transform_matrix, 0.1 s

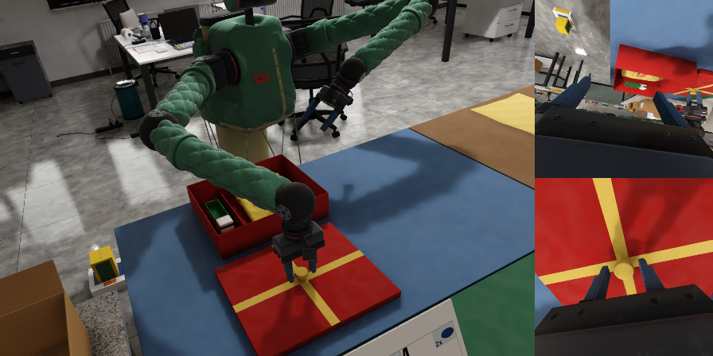R 953 -559 51, 1 1 -100, -22 -98 -1, 51. L 575 -141 188, -16 -72 -67, 97 -22 1, 110. Camera 1487 -993 761, -70 48 -53, 62 78 -10
right matrix: 0.975 -0.221 0.005 0.953 -0.221 -0.975 0.006 -0.559 0.004 -0.007 -1.000 0.051; gripper: 0.051
left matrix: 0.153 0.975 -0.162 0.575 0.653 -0.223 -0.724 -0.141 -0.742 0.005 -0.671 0.188; gripper: 0.110

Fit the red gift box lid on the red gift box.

right matrix: 0.975 -0.221 0.003 0.952 -0.221 -0.975 -0.002 -0.559 0.003 0.001 -1.000 0.041; gripper: 0.048
left matrix: 0.152 0.975 -0.162 0.575 0.653 -0.223 -0.724 -0.140 -0.742 0.004 -0.670 0.188
